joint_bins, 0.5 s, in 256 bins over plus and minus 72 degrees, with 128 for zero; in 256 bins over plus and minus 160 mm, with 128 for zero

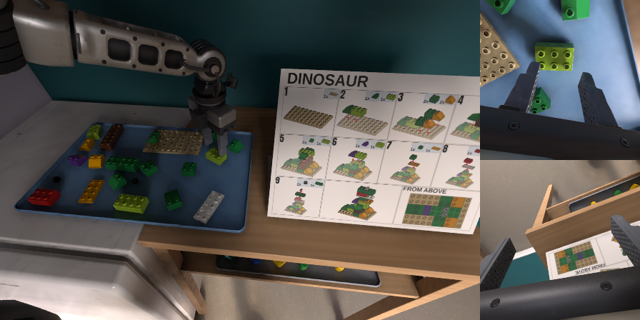R joints 12 125 5 134 -53 79 -142, 267 -303 233, 0 0 -100, 0 100 0, 110. L joints 104 34 -119 87 -76 70 17, 501 187 63, 0 0 -100, -51 -86 0, 45. Torso joints 409. Base. Head 15 46. Camera 118 21 434, 67 18 -72, 26 -97 0

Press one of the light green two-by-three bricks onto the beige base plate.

128 128 128 128 128 128 128 255 123 128 131 125 125 129 47 105 128 128 128 128 128 128
